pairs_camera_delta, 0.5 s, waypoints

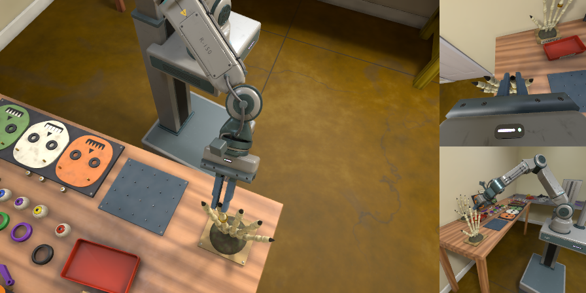R 1 124 654, -21 94 25, -92 -28 27, 13. Base. Camera 871, 3 -48 -88

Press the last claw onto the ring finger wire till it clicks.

position x=+0 y=+0 z=+2 rotation rx=+2.0 ry=+0.4 rz=-0.4 grip=+15 | base forward=+0 left=+0 turn_left=+0.1
